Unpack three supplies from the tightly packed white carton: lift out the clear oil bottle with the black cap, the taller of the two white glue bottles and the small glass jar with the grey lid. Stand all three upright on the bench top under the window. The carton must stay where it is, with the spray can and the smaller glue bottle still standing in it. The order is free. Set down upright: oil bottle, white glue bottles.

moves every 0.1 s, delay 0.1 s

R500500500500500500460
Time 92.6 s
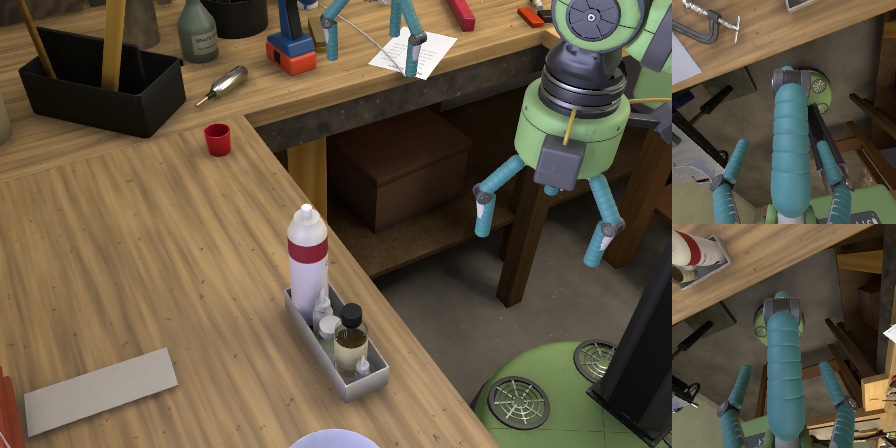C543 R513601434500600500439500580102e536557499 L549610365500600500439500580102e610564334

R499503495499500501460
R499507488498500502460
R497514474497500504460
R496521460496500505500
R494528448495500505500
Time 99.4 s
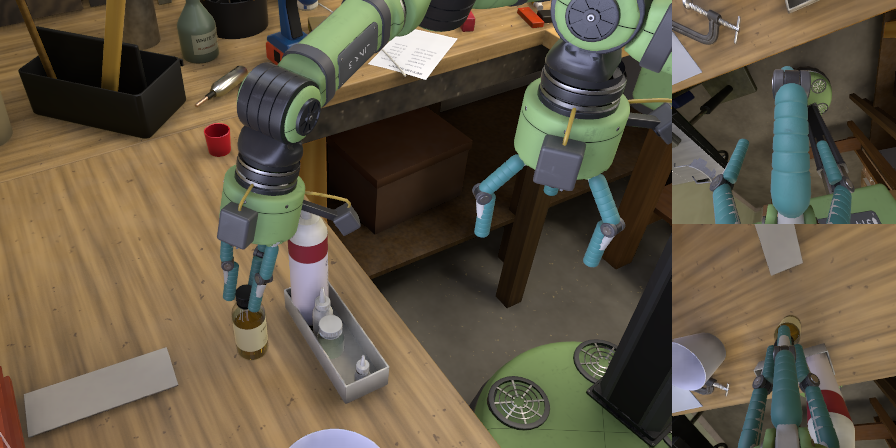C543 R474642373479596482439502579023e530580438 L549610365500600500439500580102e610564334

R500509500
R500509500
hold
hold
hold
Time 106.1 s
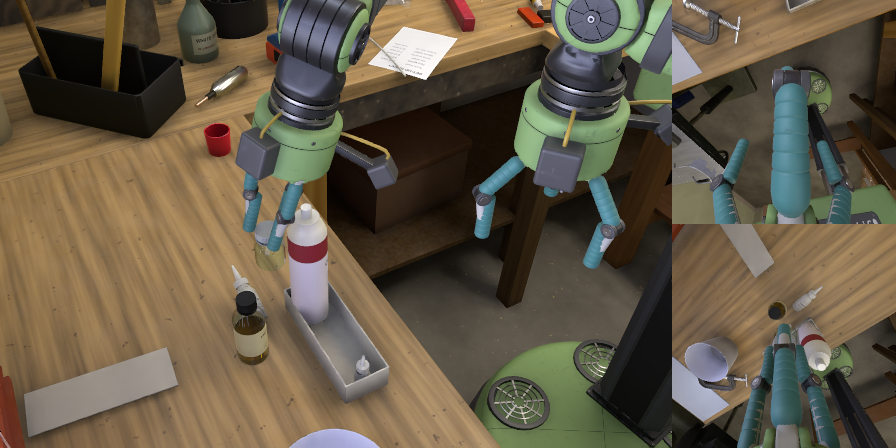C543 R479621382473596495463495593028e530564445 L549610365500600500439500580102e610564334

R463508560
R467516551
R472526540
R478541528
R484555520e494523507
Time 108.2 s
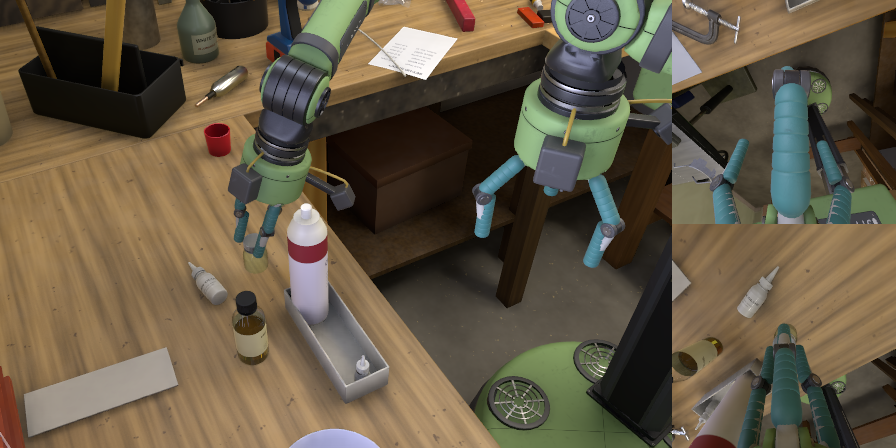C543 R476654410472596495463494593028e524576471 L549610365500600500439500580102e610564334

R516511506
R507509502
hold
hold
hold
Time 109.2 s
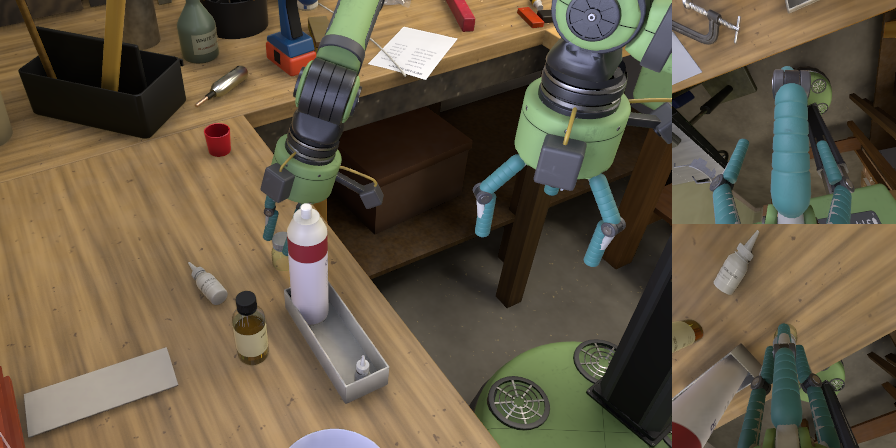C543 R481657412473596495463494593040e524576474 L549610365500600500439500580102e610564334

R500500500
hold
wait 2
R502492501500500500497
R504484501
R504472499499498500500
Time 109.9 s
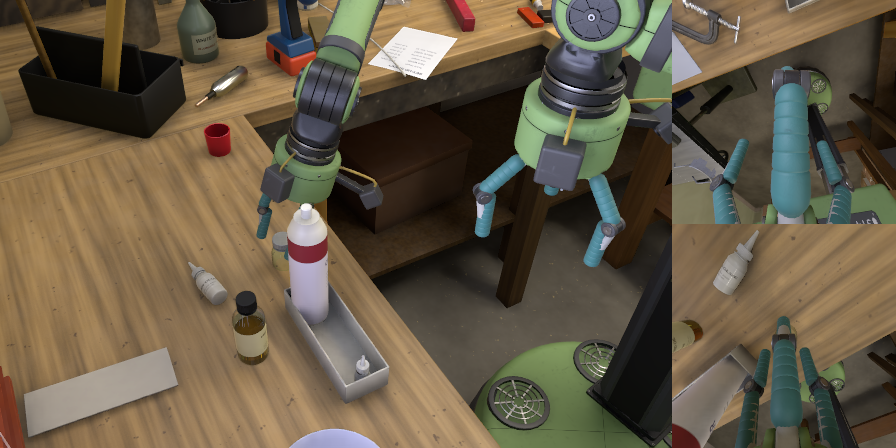C543 R482657412473596495463494593043e524575475 L549610365500600500439500580102e610564334

R503466496498496500500
R495471491498493499500
R484482486497490499500
R470498479497489499500
R459511473497488499500
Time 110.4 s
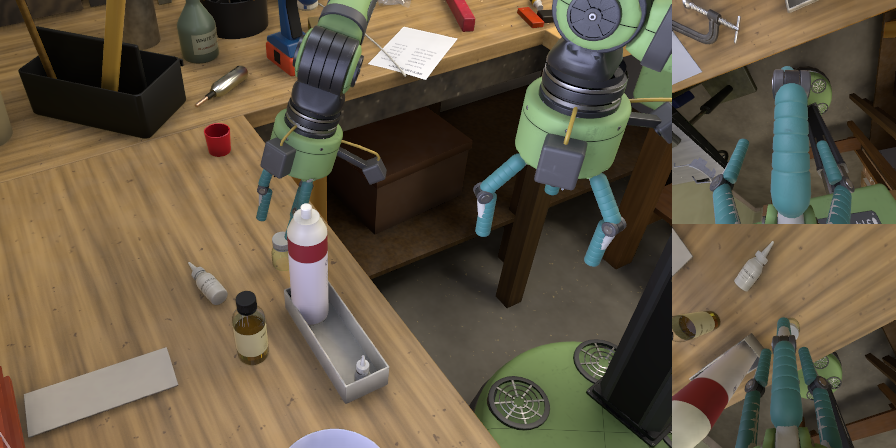C543 R480647410474596491457497590043e524573475 L549609365500600500439500580102e610564334

R452519469497488500500
R452523469497488500500
R461524475497490500500
R473523482
R484517490498496501500
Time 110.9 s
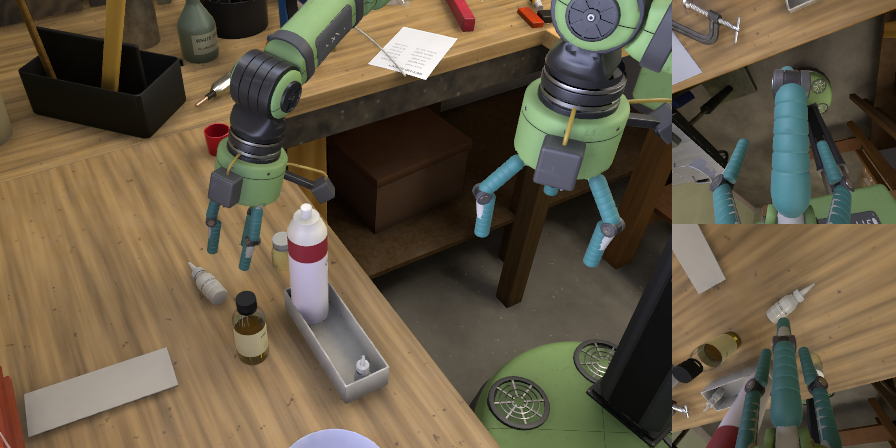C543 R464654399478596484444501583043e524584457 L548610365500600500439500580102e610564334

hold
hold
hold
hold
hold
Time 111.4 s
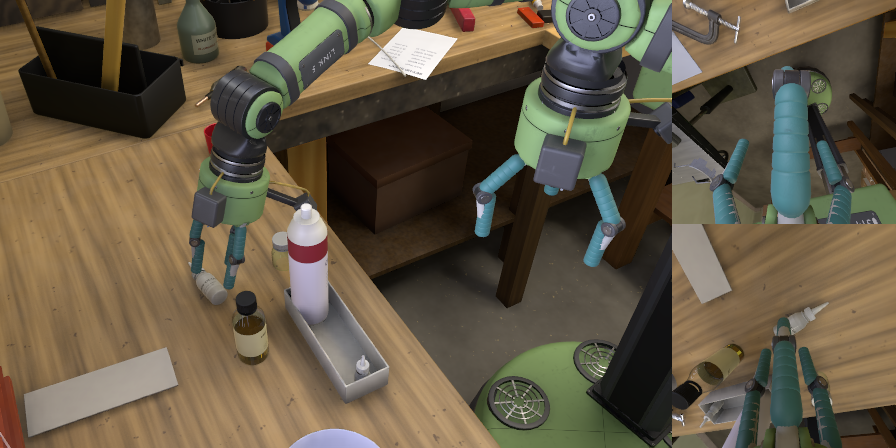C543 R461657397477596482442502581043e525587454 L549610365500600500439500580102e610564334

R499505499
R498511498
R497517496
R496521494
R496520494
R497517495
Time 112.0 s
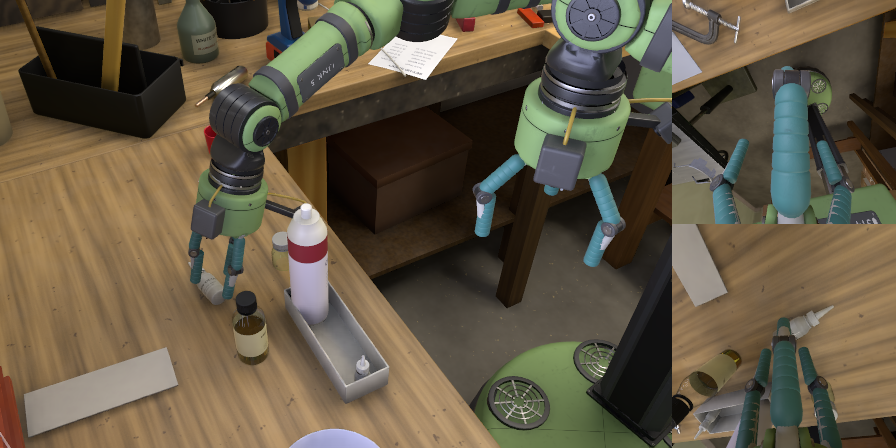C543 R460663396477596482442502581043e526592450 L549610365500600500439500580102e610564334

R498510497
hold
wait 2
R500501500
hold
R500501500500500500484
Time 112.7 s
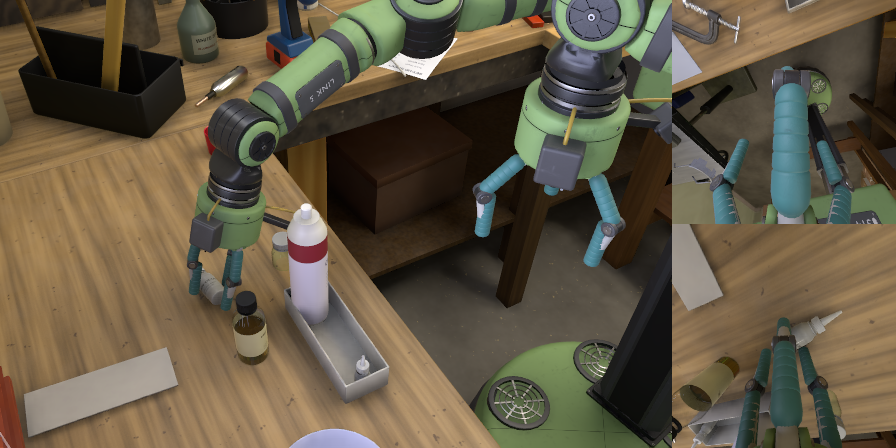C543 R460665395477596482442502581043e527594447 L549610365500600500439500580102e610564334

hold
hold
hold
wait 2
R499493504500501500500
R498488508500503499500
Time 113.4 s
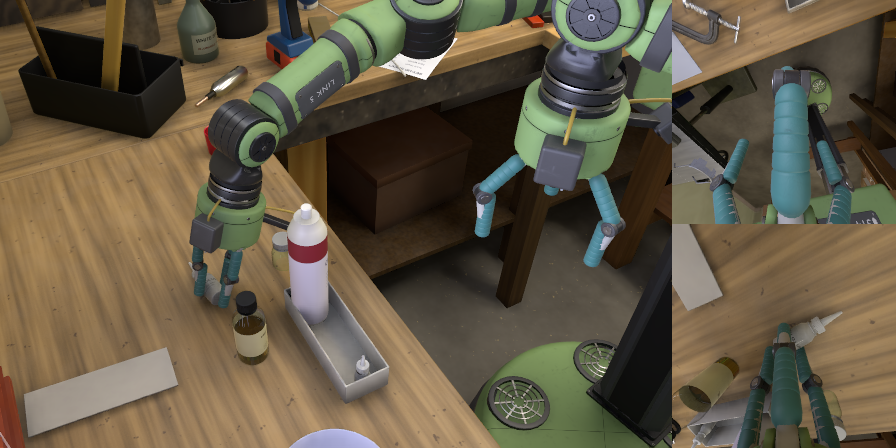C543 R460665395477596482442502581029e527594447 L549610365500600500439500580102e610564334

R496485514500508498500
R496487518501514497500
R496492523501519497500
R496496528501523496500
R498498531501525496500
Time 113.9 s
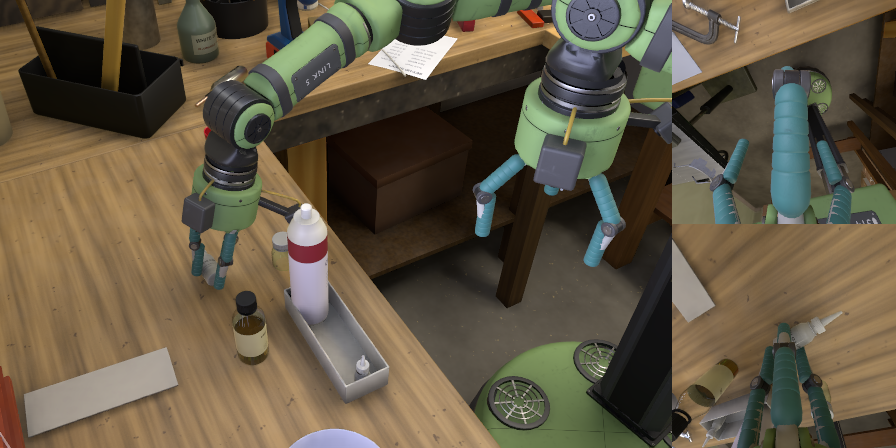C543 R458661402477596486457502590029e525590452 L549610365500600500439500580102e610564334

R500499533501526495500
R506500532502527495500
R510500529501527495500e496486520
R514501525501527495500e497486519
R514503521501527495500
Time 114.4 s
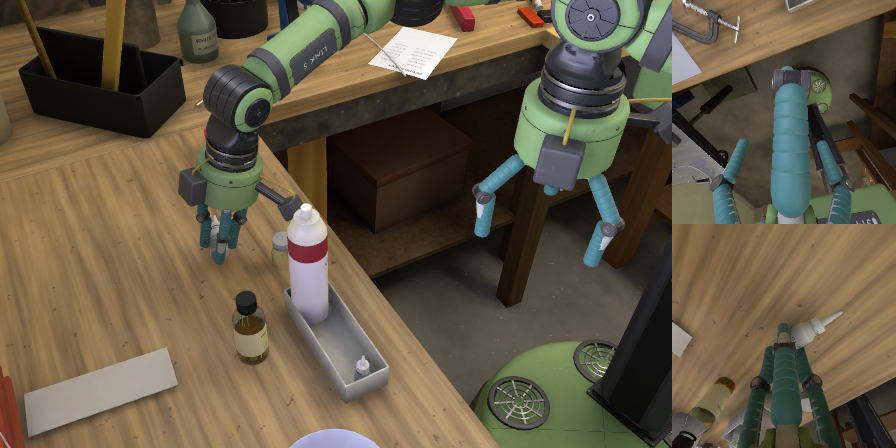C543 R460661414480598495490503599029e524586459 L549610365500600500439500580102e610564334

R512506516501526495500
R509509511502524495500
R505511506501519496500
R503511502501515497500
R502508501
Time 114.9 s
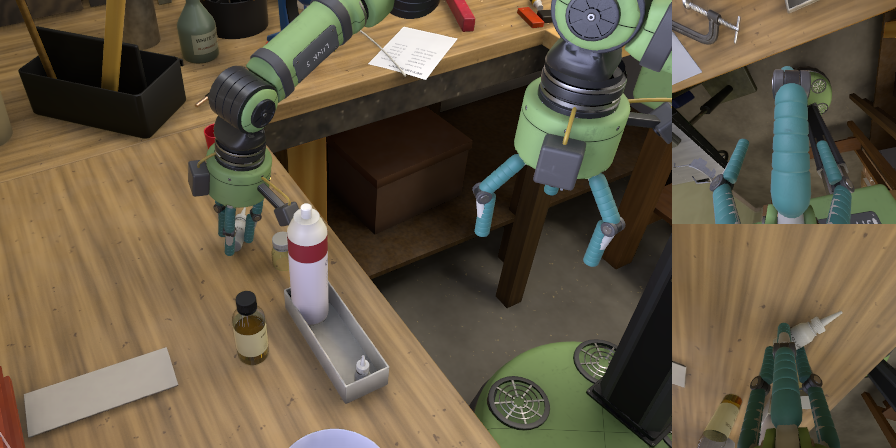C543 R463664418485599502519501598029e524587459 L549610365500600500439500580102e610564334

R501505500
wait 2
R500500500
hold
R500500500500500500513
hold
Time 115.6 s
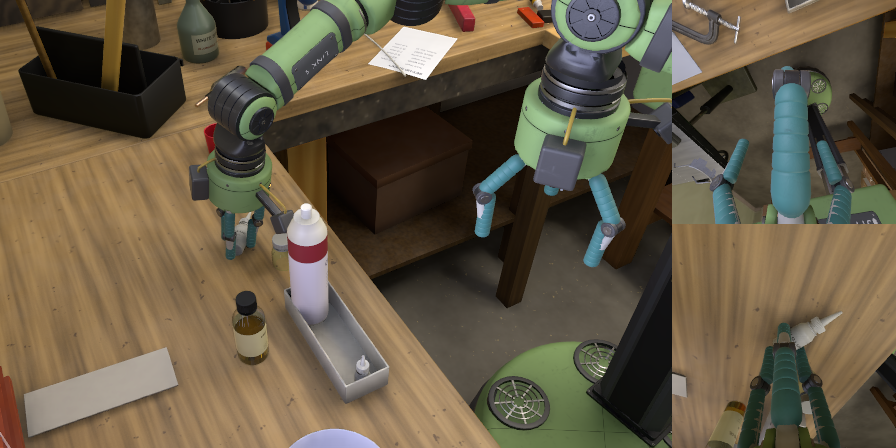C543 R464665418486599503523501597029e524588458 L549610365500600500439500580102e610564334

hold
hold
hold
hold
hold
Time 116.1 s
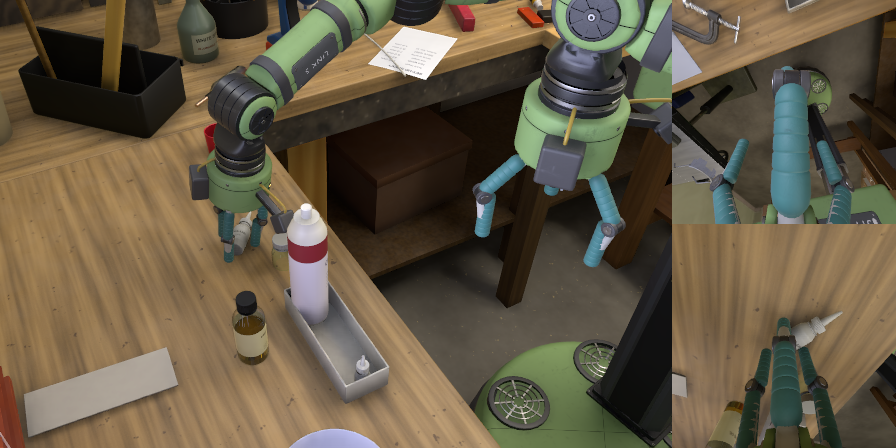C543 R464665418486599503524501597043e524588458 L549610365500600500439500580102e610564334

hold
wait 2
R501492500
R502484500499500500500
R502480499494499500500
R502481499488499501500
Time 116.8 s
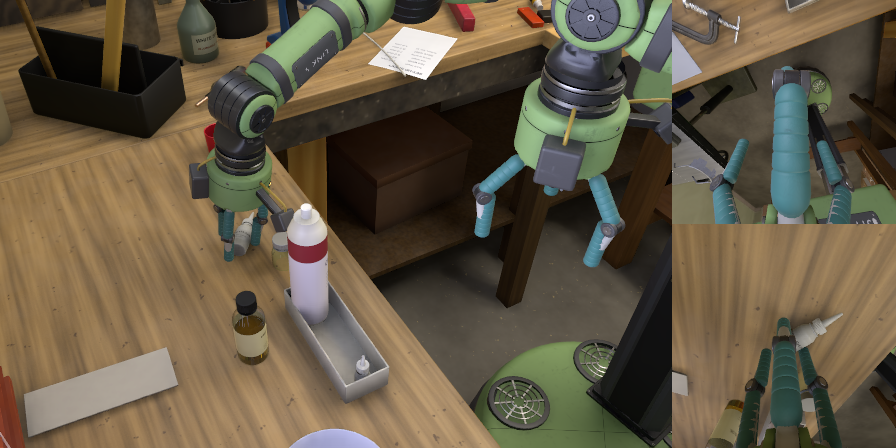C543 R464663418486599502523501597043e524585460 L548610365500600500439500580102e610564334

R502486500483498501500
R502489501479498502500
R503492504477497502500
R503494506475497503500
R504497510475497502500
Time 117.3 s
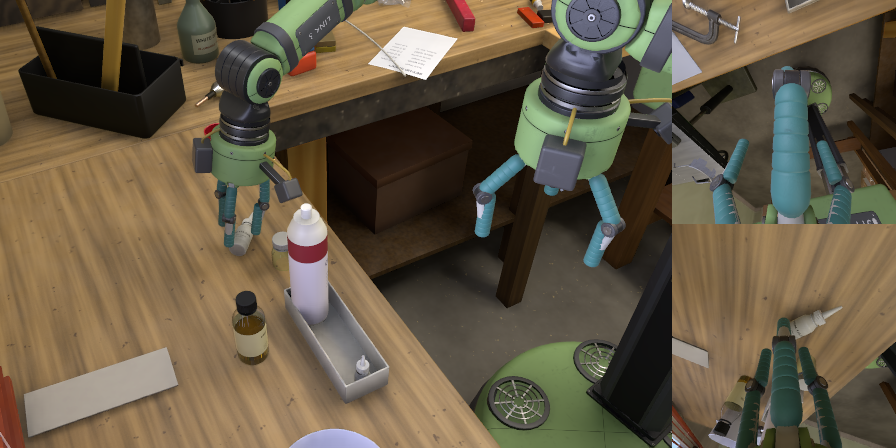C543 R465658418484597479521524595043e524584477 L549610365500600500439500580102e610564334

R504500514474497502500
R503502518474497502500
R503504521473497503500
R504505523473498503500
R504506524474498503500
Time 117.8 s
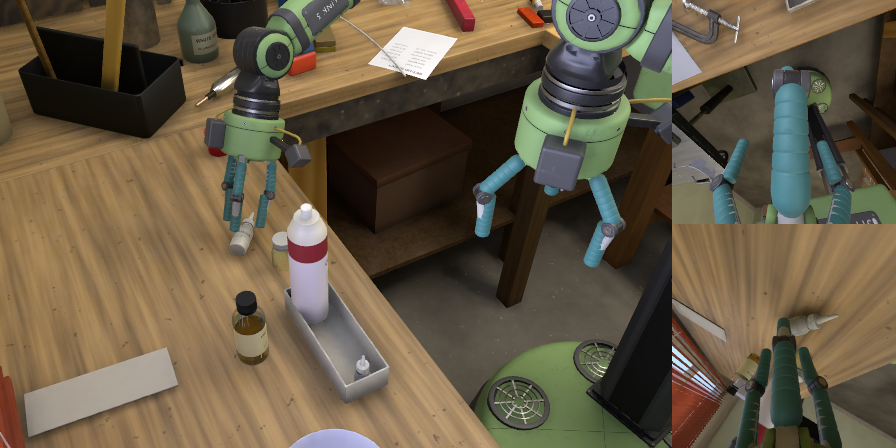C543 R466658424484584448516554582043e529590496 L549610365500600500439500580102e610564334

R504505524475498503500
R503505523476497503500
R502503516480497503500e513525517
R501502512484498502500e514529513
R501500507488498502500e514533509
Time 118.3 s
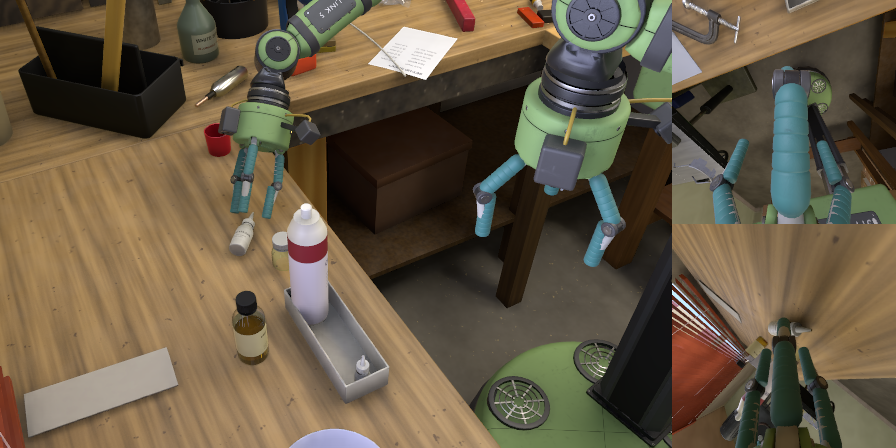C543 R468660432483563424511577562043e535599506 L549610365500600500439500580102e610564334

R501500507490499501500e515536507
R501500508490499501500e516539504
R501501510490499501500e518544500
R500503514491500501500e519542499
R500503513e515530499
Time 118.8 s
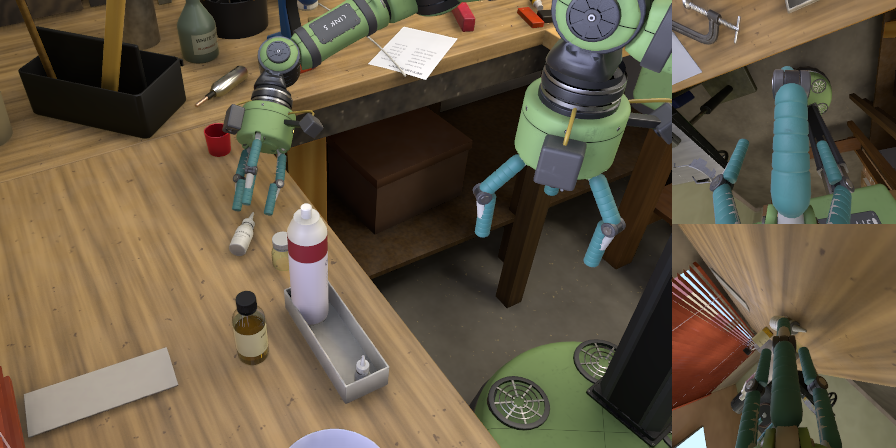C543 R468660434484552416509585551043e540613507 L549610365500600500439500580102e610564334

Re509516500
hold
R500500501
hold
R500500500
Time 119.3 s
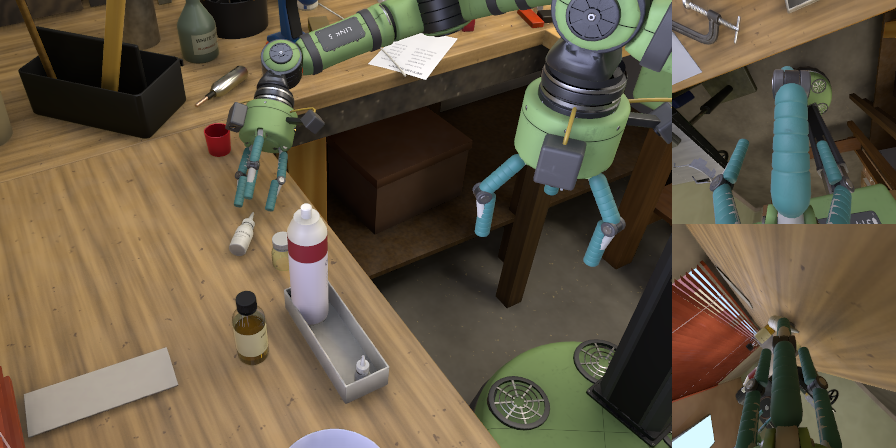C543 R468661437484549414509587548043e542618507 L549610365500600500439500580102e610564334

R499501498500501500488
R498505492
R497510486
R497512482
R497511482
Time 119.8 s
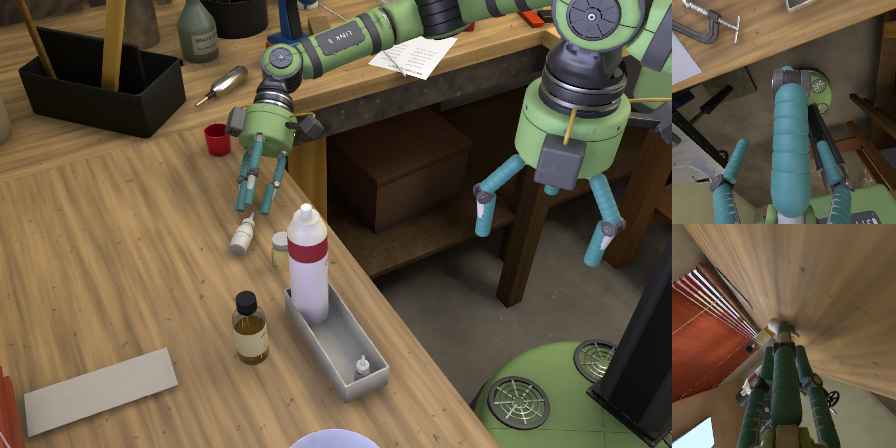C543 R468663434483549414509587548031e542619505 L549609365500600500439500580102e610564334

R498508487
hold
hold
hold
hold
R500500500500500500485
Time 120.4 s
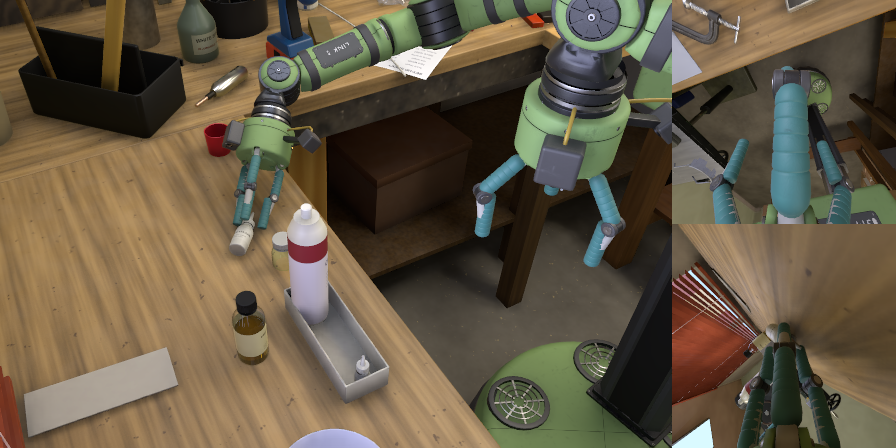C543 R467665431483549414509587548031e541621502 L549610365500600500439500580102e610564334

hold
hold
hold
hold
hold
R500500500500500500504
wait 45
R499492499
R499484498
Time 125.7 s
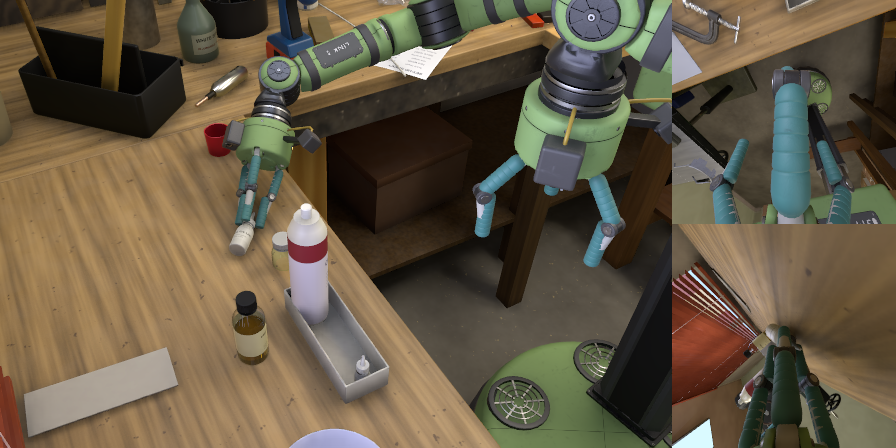C543 R467665431483549414509587548022e541621502 L549610365500600500439500580102e610564334

R499478496503499501500
R500477495507498501500
R501481495512497501500
R501486496516496501500
R501489497519495501500
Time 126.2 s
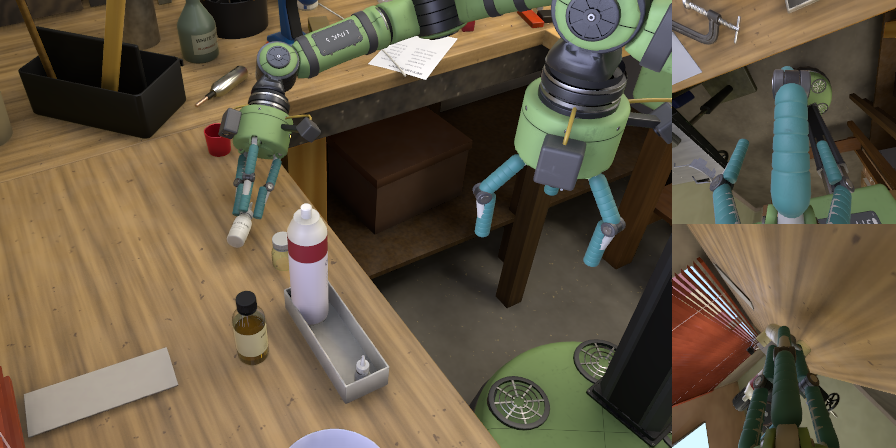C543 R467658429484555418507584554022e539615504 L549610365500600500439500580102e610564334

R500491498520494501500
R501492498522494501500
R500493498523494501500
R501493498524494502500
R500493499524494502500
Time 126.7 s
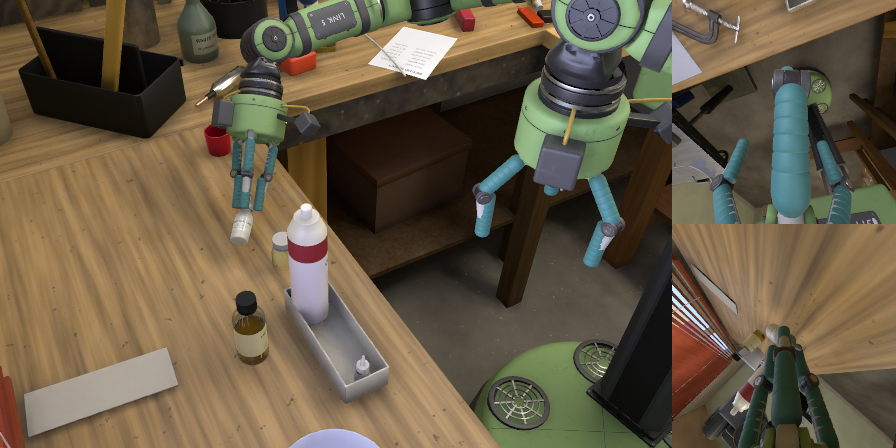C543 R468655428489575434501566575022e534608500 L549610365500600500439500580102e610564334

R500493499524494502500
R500494499525494502500
R500494499525494502500
R500494500526494502500
R500494500526494502500
